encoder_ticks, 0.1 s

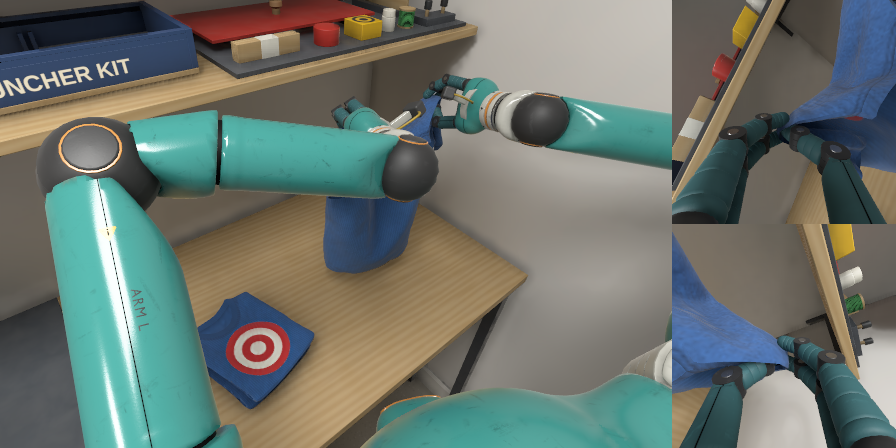R joints 121 88 -83 119 -137 50 -81, 625 -227 434, 96 14 -24, 28 -36 89, 0, tips 0 -8 146, 12 1 146, -12 0 146. L joints 137 43 -86 113 -136 88 -49, 555 -37 439, 97 -7 -23, -24 -48 -84, 0, tips 0 4 146, 12 -2 145, -12 -5 147. Torso joints 442. Base. Camera -14 177 738, 72 -25 -65, -30 -95 3
3420,3051,1106,3404,489,2621,1127,0,0,-8,146,12,1,146,-12,0,146,3612,2535,1074,3330,505,3051,1491,0,0,4,146,12,-2,145,-12,-5,147,442,0,0,2048

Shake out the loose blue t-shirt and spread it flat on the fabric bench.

3422,3051,1108,3404,492,2624,1124,0,0,23,125,12,-24,131,-12,-24,131,3614,2537,1075,3331,506,3052,1489,0,0,-28,123,12,19,133,-12,19,133,442,0,0,2048
